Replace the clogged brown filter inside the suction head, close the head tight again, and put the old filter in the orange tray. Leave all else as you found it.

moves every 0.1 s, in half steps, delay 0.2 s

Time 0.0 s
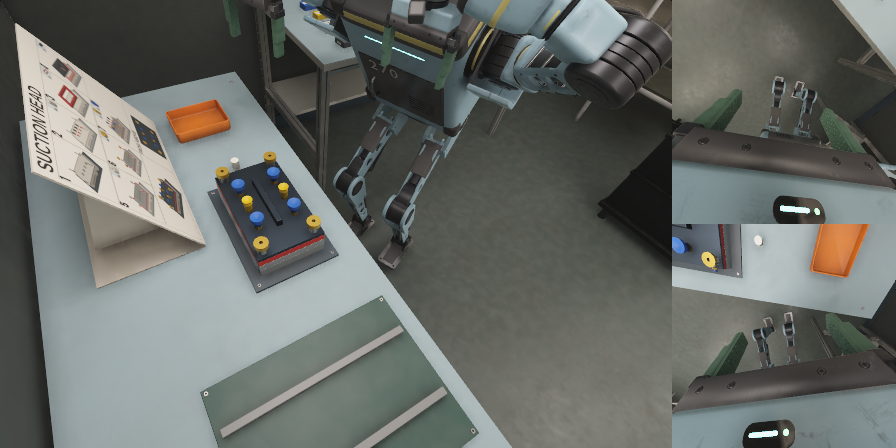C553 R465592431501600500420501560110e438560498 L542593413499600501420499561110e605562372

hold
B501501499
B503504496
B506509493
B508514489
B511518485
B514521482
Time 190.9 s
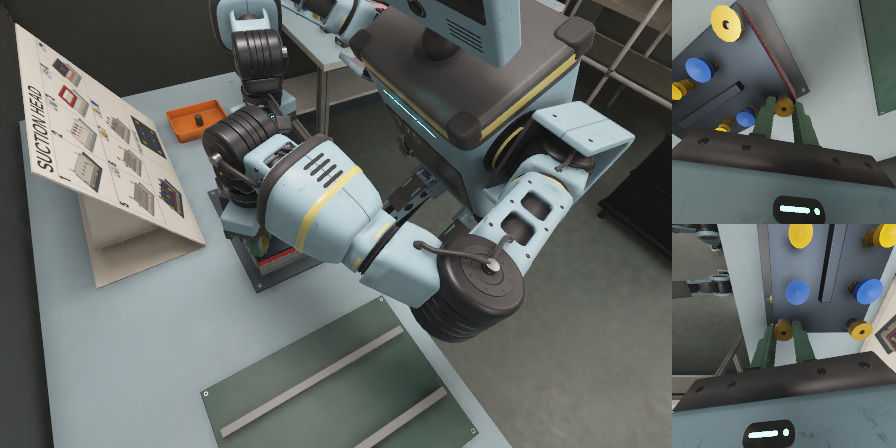C553 R474629388500600500425500434024e458564462 L476628335500600500473500404032e542589295

R500500500500402500500 L500500500500404500500e500490500
R501500498500392500500 L500500500500392500500
R502500501500392500500 L500500500500390500500
R500500500501390498500e491520499 L500500500500390500500e503490502
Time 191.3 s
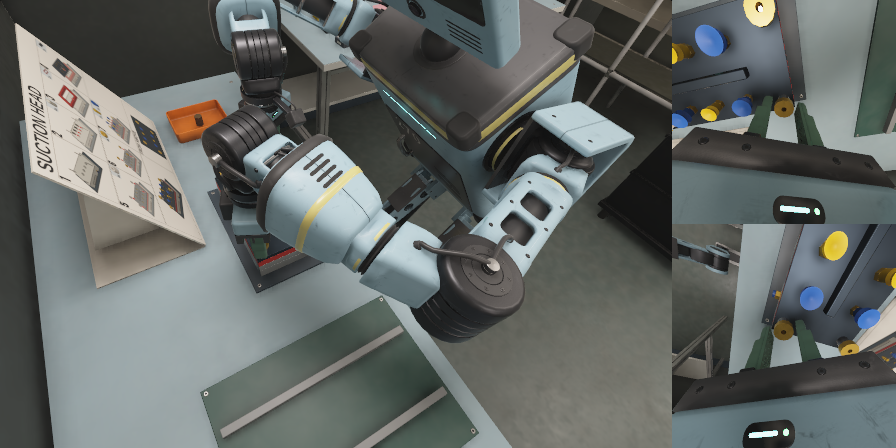C553 R473629388500600500463500407033e457567462 L476628335500600500519500402032e542589295

R500500500501390498500 L500500500499390502500
R501500498500392500500 L500500500499390502500
R500502500500390500500 L500502500500392500500e502490501
R500500500501390498500 L500500500500390500500
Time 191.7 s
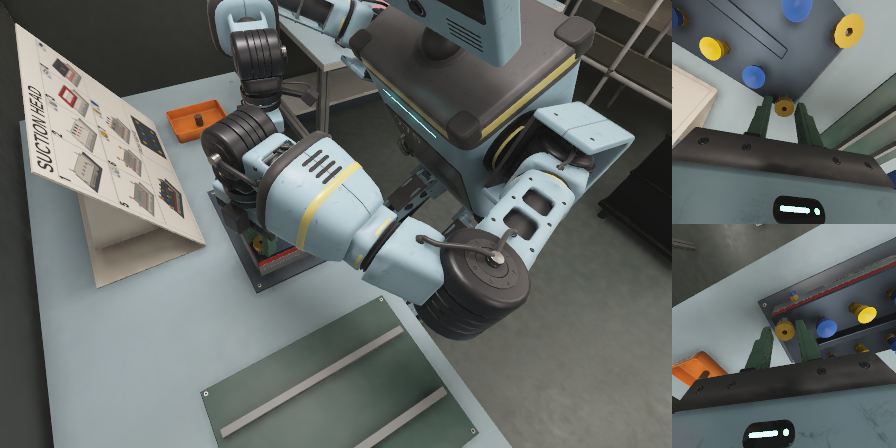C553 R474629388500600500534500406033e455571462 L476628335500600500580500440032e542587295

R500500500500392497500e496516499 L500498500500390500500
R500500500498392499500 L500500500500392500500e502492501
R500500500500390500500 L500500500500392500500
R503500500500390500500 L502500501499390502500e504484501
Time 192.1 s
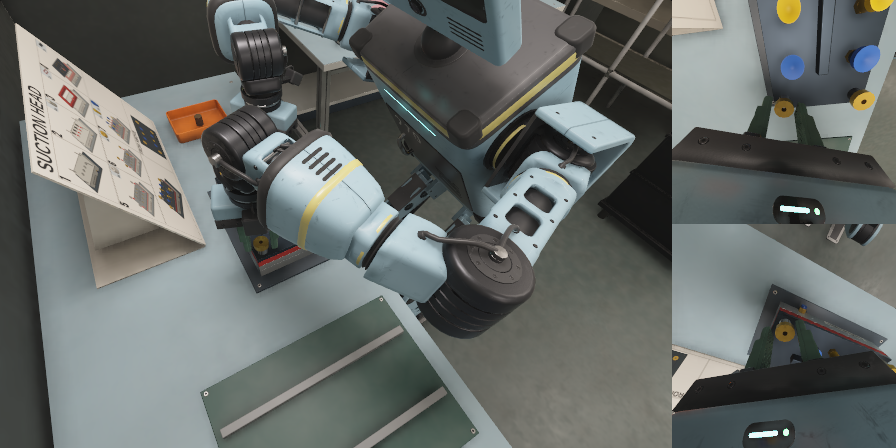C553 R474629388500600500596500472033e453576462 L476629335500600500596500529032e543585295

R501500498501392498500 L500500500500390500500
R500500500501390498500 L500498500500390500500
R500500500500390500500e497516498 L500502500500390500500e504488501
R500500500500390500500 L500500500499390502500
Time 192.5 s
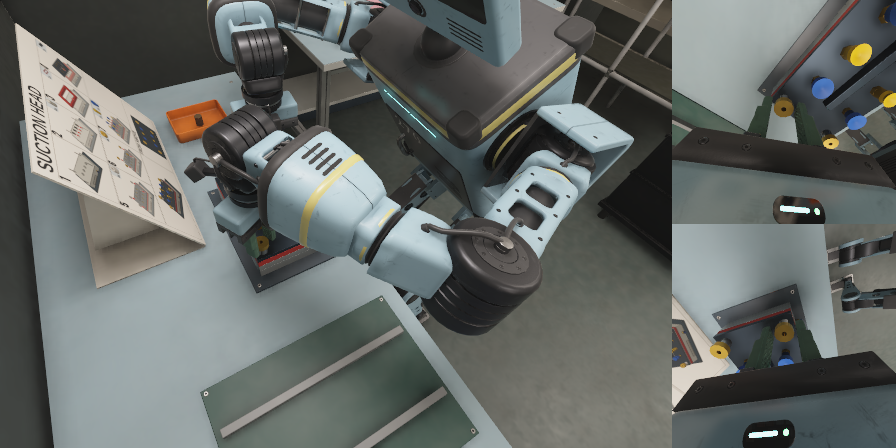C553 R474629388500600500586500551033e452580461 L476628335500600500543500590032e543582296

R500500500500390500500 L500498500499390502500
R500500500501392498500e497514498 L500500500500392500500e503486502
R500500500501392498500 L500502500500392500500
R500500500500390500500 L500500500500390500500e506484502
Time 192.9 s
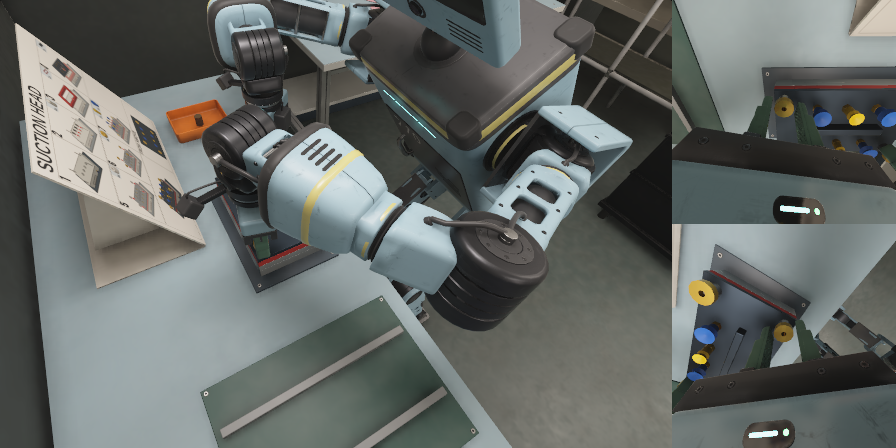C553 R474629388500600500519500598033e451584460 L476628335500600500462500592032e544580296

R500500500500390500500e498510499 L500500500499390502500
R500500500501390498500 L500498500499390502500
R500500500501390498500 L502500501500390500500e502486504
R500502500500390500500 L500500500502390501500
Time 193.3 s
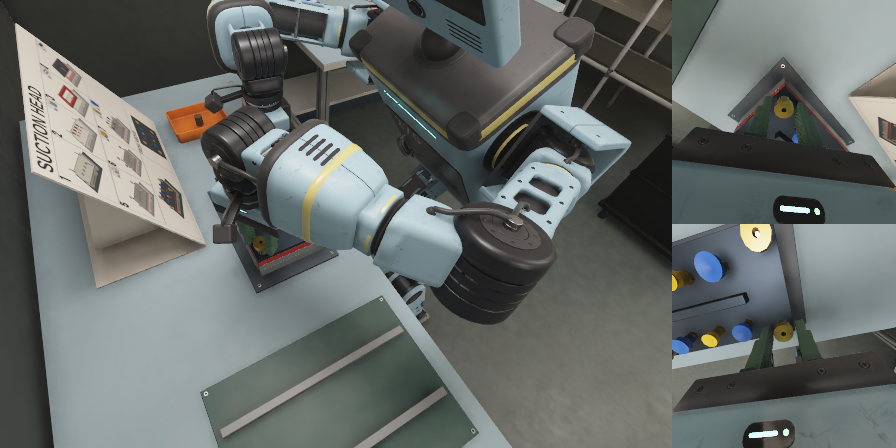C553 R474629388500600500441500580033e451587460 L476629335500600500406500534032e544576297

R500500500500394500500 L500500500499394502500e504480505
R501500498500418500500 L500500500500416500500
R500500500500446500500 L499500502500446500500
R500502500500472500500 L500500500500472500500
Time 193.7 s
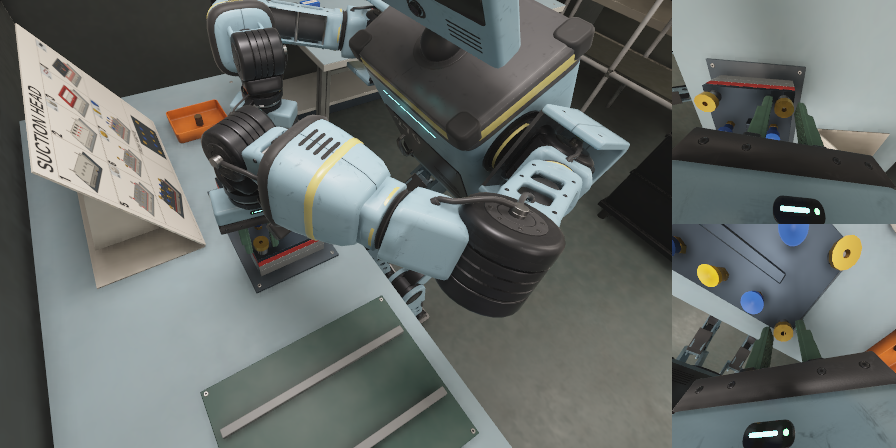C553 R474629389500600500401500511033e450591459 L476629335500600500411500454032e545573298

R500500500
hold
R500498500500500500500
hold
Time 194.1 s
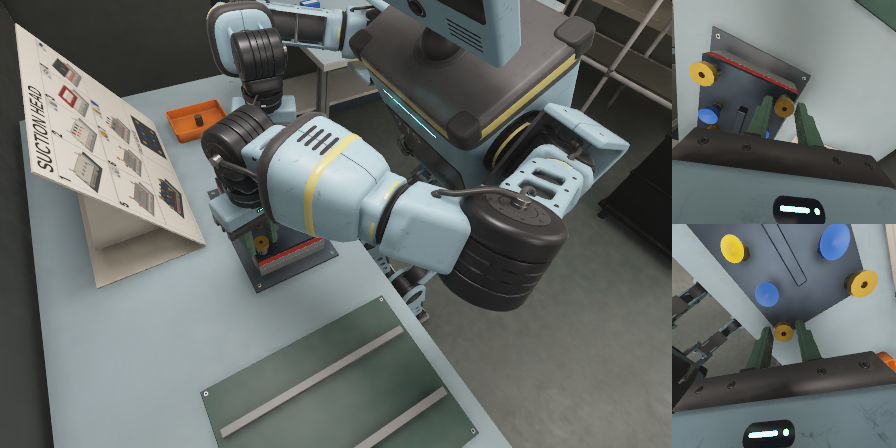C553 R474629388500600500401500485033e450592459 L476628335500600500426500433032e545572298

R500500500500504500487 L500500500500504500487
R500500500500520500500 L500500500500520500500
R500500500500540500500e500492503 L500502500500540500500
R498500499500572500500 L500502500500572500500
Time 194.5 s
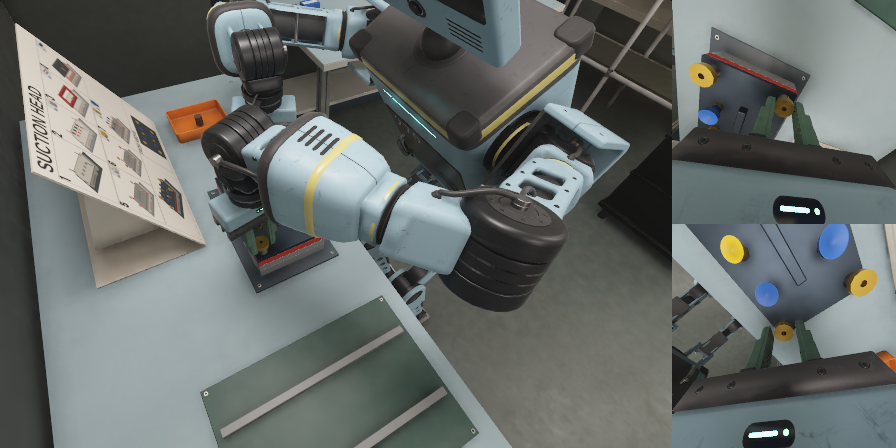C553 R474629388500600500401500488025e450592459 L476628335500600500424500435025e545572298

R500500500500598500500 L500502500500596500493e498512496
R500500500500608500494 L500502500501608498504
R499500502500608500500e504480505 L500502500501610498500
R499500502502608501500 L500502500500608500500
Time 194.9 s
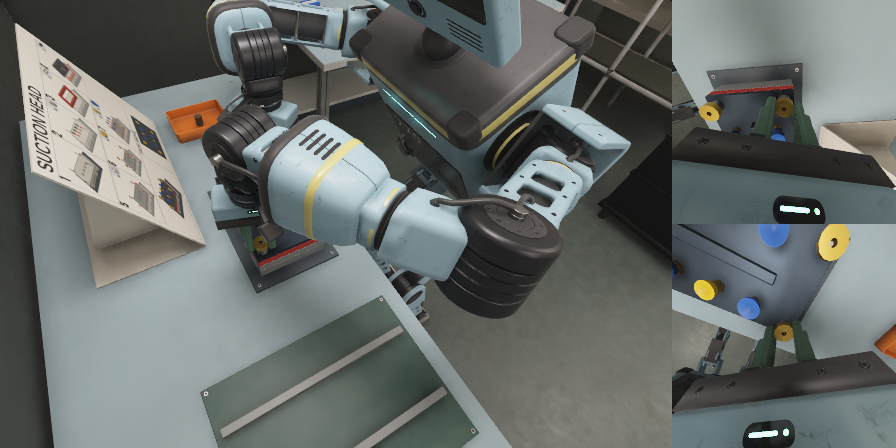C553 R474629388500600500411500546024e451590459 L476628335500600500401500489024e545574297

R499500502502610501500 L500500500500610500500e497514498
R499500502502610501500 L500500500501610498500
R499500502500610503500e503482502 L500500500501610498500e496512499
R499500502500610503500 L500500500500610497500
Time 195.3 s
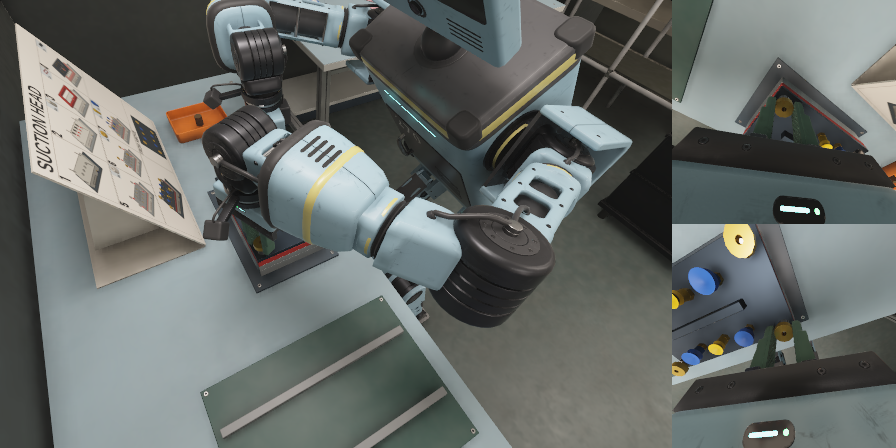C553 R474629388501600500473500596024e451586460 L476629335499600500425499566023e544578296

R499500502502610501500 L500500500498608499500
R499500502502610501500e505480503 L500500500500610500500e497510498
R499500502502608501500 L500500500500610500500
R497502500502610501500 L500500500500610500500
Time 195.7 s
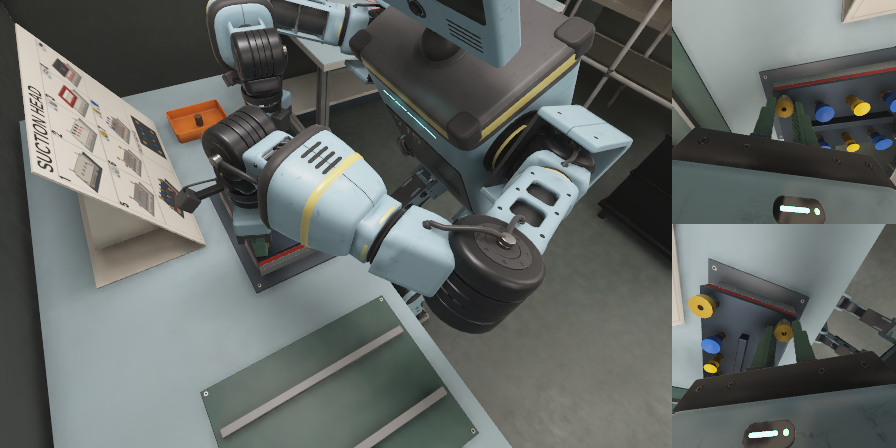C553 R474629388500600500554500584024e452583461 L476629335500600500498500600023e543581296

R497502500502610501500e506480502 L500500500501610498500e496506499
R497502500502610501500 L500500500500610497500
R497502500500610503500 L500500500500610500500
R497502500500610503500 L500500500500610500500e498508499
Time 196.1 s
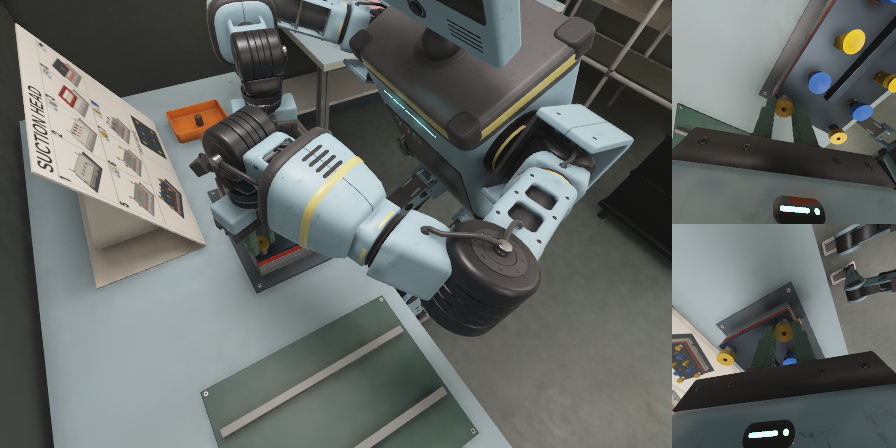C553 R474629388501600500598499518024e453579461 L476629335500600500573500569023e543583295

R497502500502610501500 L500500500501610498500
R497502500502610501500e509474501 L500500500500610497500
R497502500500610503500 L500500500500608497500
R496502502500612503500 L500500500501610498500e497506500
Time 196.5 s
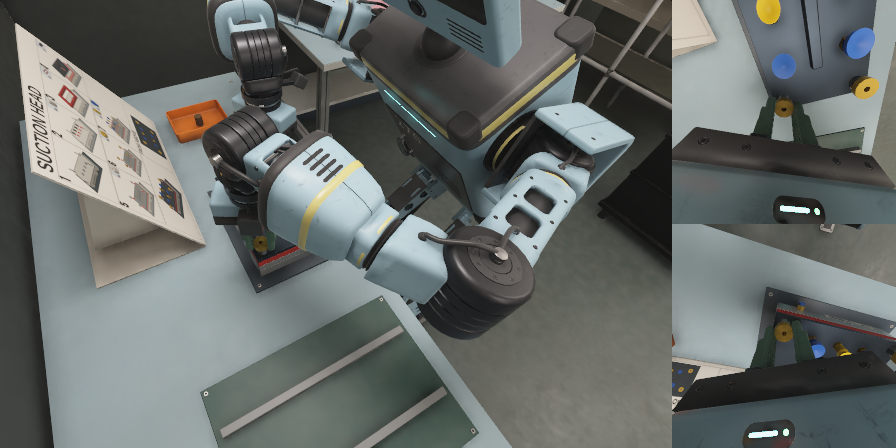C553 R474629388501600500579499439024e454576462 L476629335499600500600501493023e543586295

R496502502502610501500 L500500500501610498500
R496502502503610502500 L500500500500610500500
R496502502503610502500 L500500500500610500500e498506499
R496502502502610501500e513474499 L500500500500610497500
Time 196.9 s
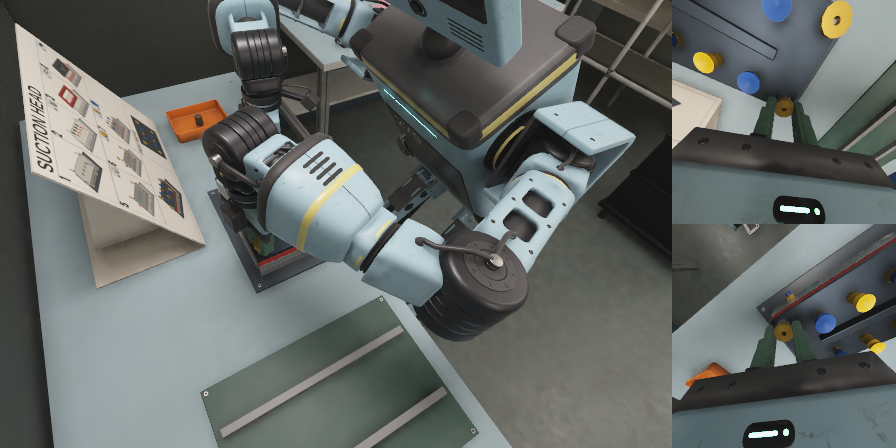C553 R474629388501600499508499400024e455570462 L476629335499600500562500421023e542588295

R496502502502606501500 L500500500500606497500
R496502502502584501500 L500500500500584500500
R496502502502552501510 L500500500500552500510
R496502502502508501509 L500500500500508500509
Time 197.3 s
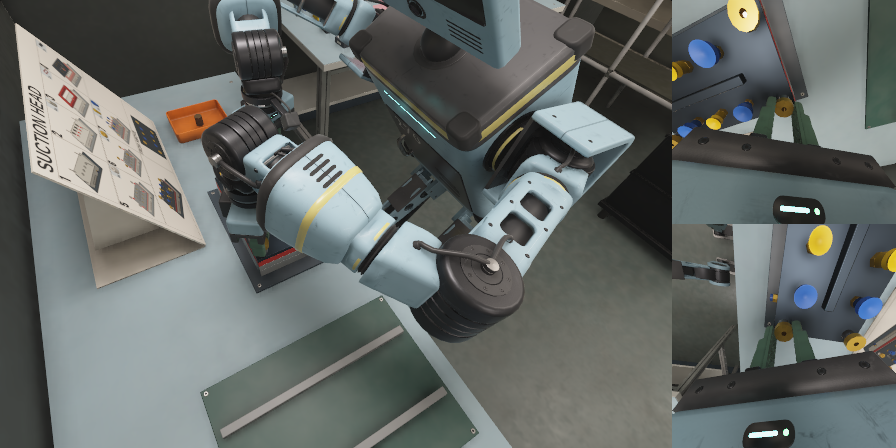C553 R474629388501600499435500424024e458565462 L476629335500600500487500401023e542589295

R497500500502468501500 L500500500500468500500e499492502
R500500500502430501500 L500500500500430500500
R503500500500402500500 L500500500500402500500e500490500
R502502501501392498500e490524500 L500502500500392500500
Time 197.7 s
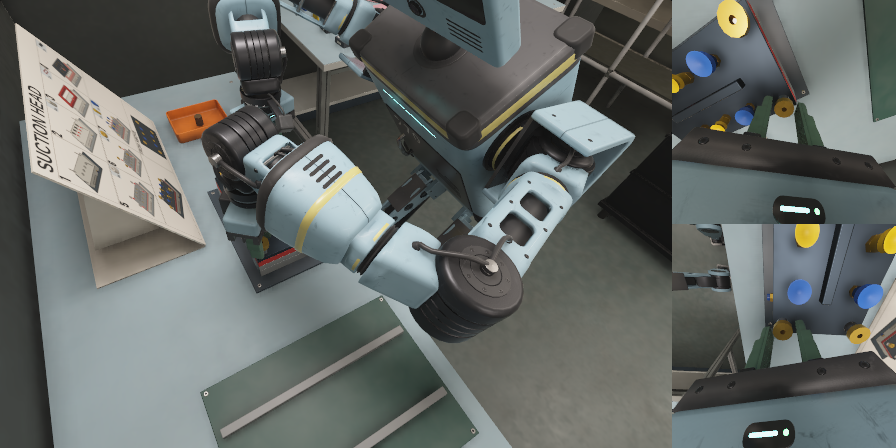C553 R473629388500600500437500422033e458565462 L476629335500600500491500400032e542590295

R500500500501390498500 L500500500499392502500
R498498499500390500500 L500498500499390502500
R500502500500390500500e493520500 L500502500500390500500e502492501
R500500500500390500500 L500500500500392500500
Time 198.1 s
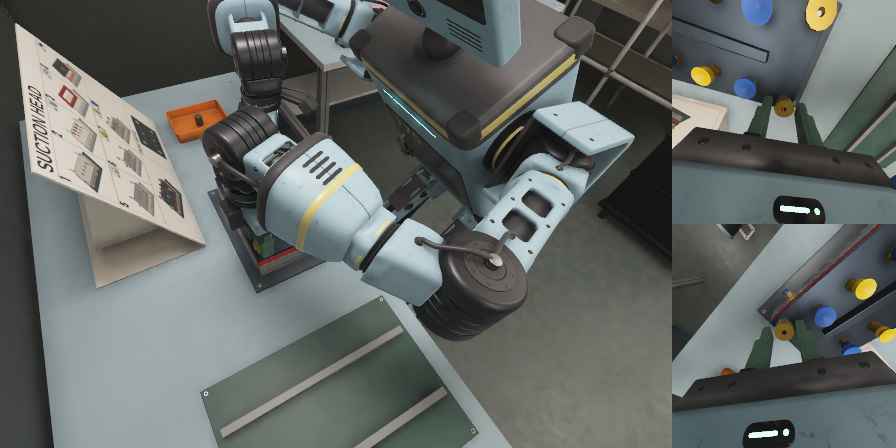C553 R474629388500600501514501401033e456570462 L476629335500600500566500425032e542588295

R501498498501392498500 L500498500499392502500
R500500500501392498500e494518498 L500500500499390502500e501490498
R500502500500390497500 L500502500500392500500
R502500501498390499500 L500500500500392500500e500486503
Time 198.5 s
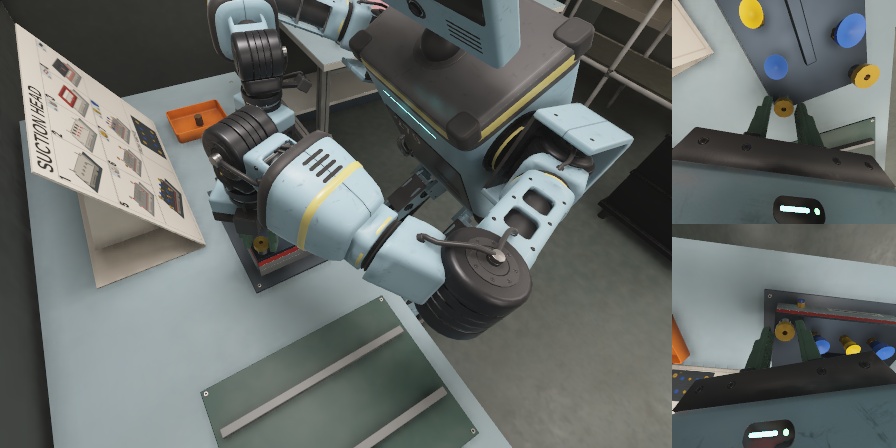C553 R474629388500600501583500444033e454575462 L476629335500600500600500498032e542586295

R500500500500390500500 L500500500500390500500
R500500500500390500500 L500498500499390502500
R501500498501392498500e497514498 L500500500499392502500e502488501
R500500500501392498500 L500500500500392500500
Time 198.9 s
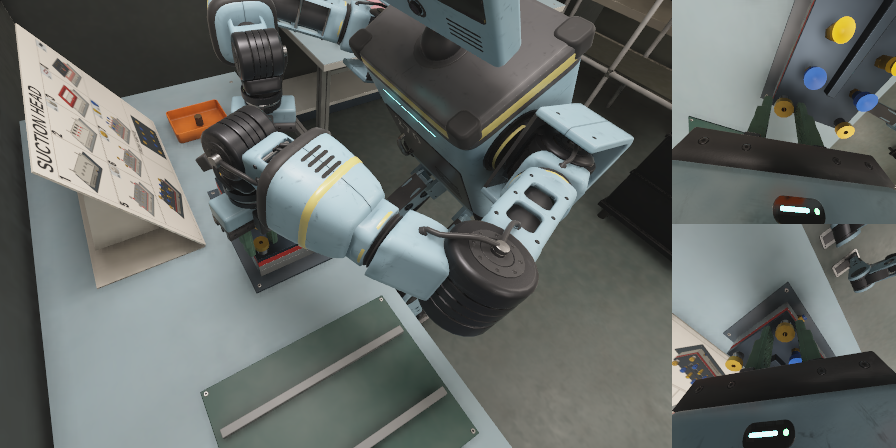C553 R473629389500600500597500524033e453579461 L476629335500600500568500573032e543584296

R500500500500390500500 L500500500502390501500
R500502500500390500500e497516498 L500500500500392503500e500486503
R500500500501390498500 L500500500500392500500
R501500498501392498500 L500500500500392500500e503486502
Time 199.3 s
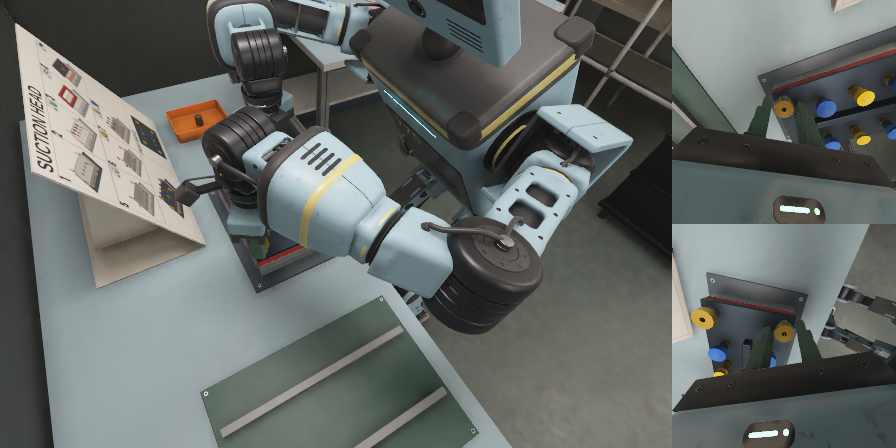C553 R473629388500600500548500588033e452583461 L476629335500600500492500600032e543582296

R500500500500390500500 L500500500500390500500
R500500500498390499500e498512499 L500500500500390500500e502484504
R500500500501390498500 L500500500499390502500
R500500500501390498500 L500500500499392502500
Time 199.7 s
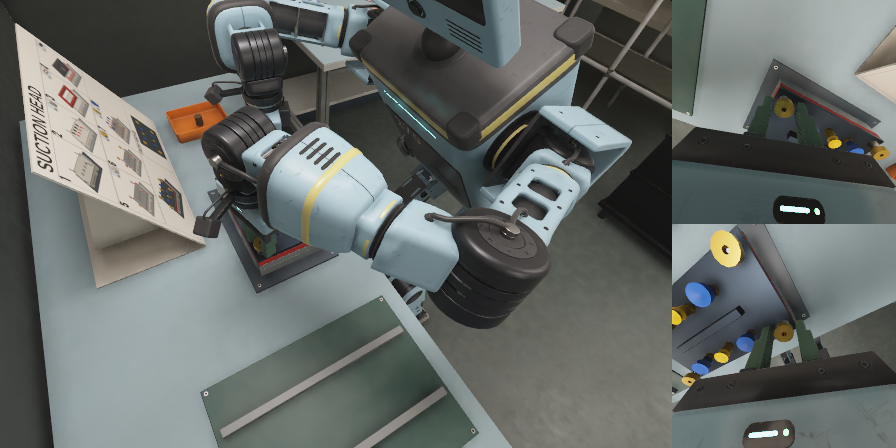C553 R474629388500600500467500594033e451586460 L476629335500600500422500562032e544579296

R500500500500390500500e500512497 L500500500500392500500e502486504
R500500500500392500500 L500500500500390500500
R500500500500396500500 L500500500499394502500e504480505
R500500500500418500500 L500500500500418500500
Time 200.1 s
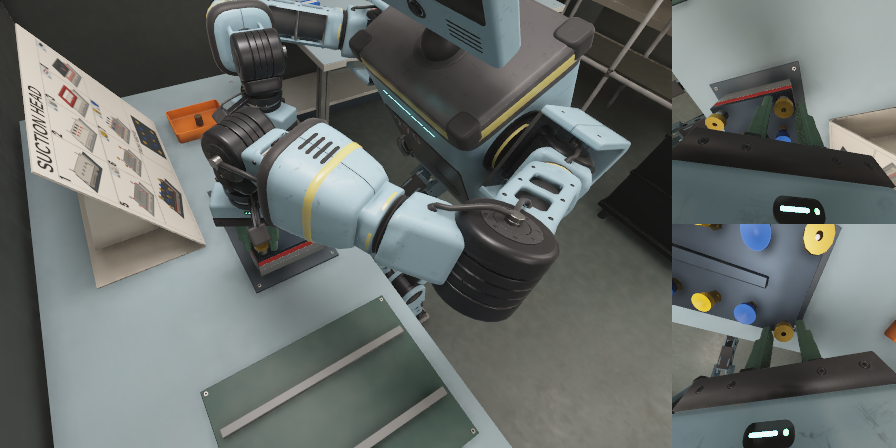C553 R473629388500600500408500539033e451589459 L476629335500600500401500484032e544576297

R500500500500442500500 L500500500500444500500
R500502500500470500500 L500500500500472500500
hold
hold
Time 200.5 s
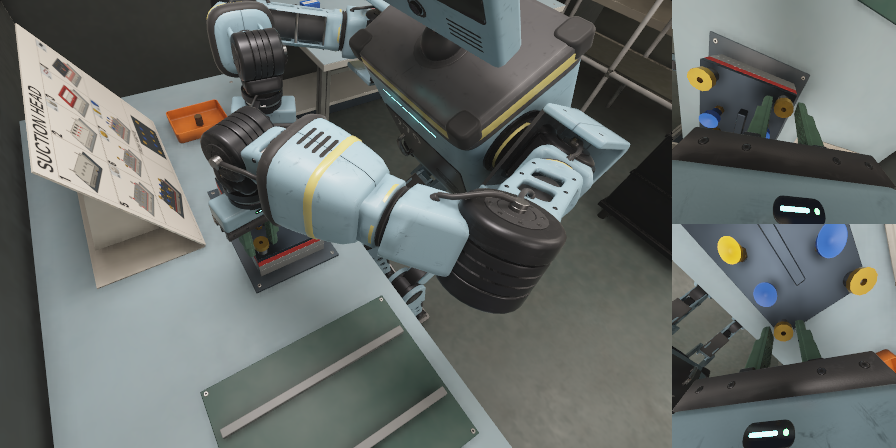C553 R474629388500600500401500485033e450592459 L476629335500600500424500435032e545573298

R500500500500520500482 L502500501500518500482
R500500500500542500500 L502500501500540500500
R500500500500568500500e500486503 L502500501500568500500e500508497
R500500500500590500500 L499500502500592500500
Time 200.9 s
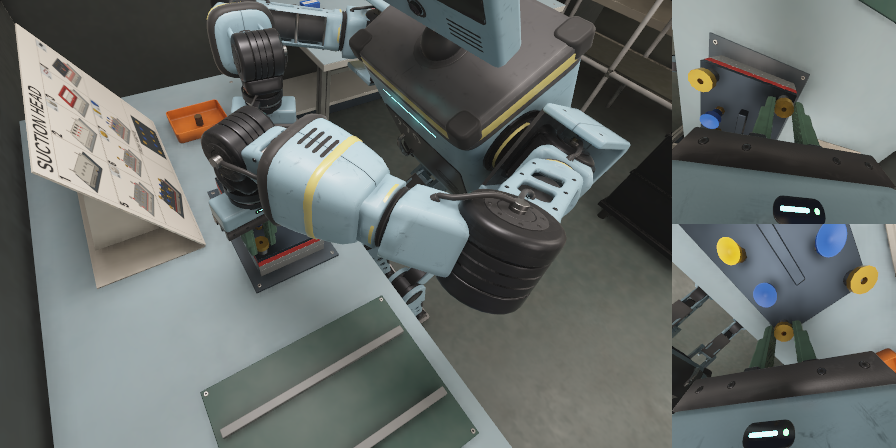C553 R474629388500600500400500494025e450592459 L476629335500600500419500441024e545573298

R500500500500602500500 L500500503500602500500e498514496
R498500499500602500500 L500500503501602498500
R498500499500602500500 L500500503501604498500e497512498
R498500499500604503500 L500500503501604498500
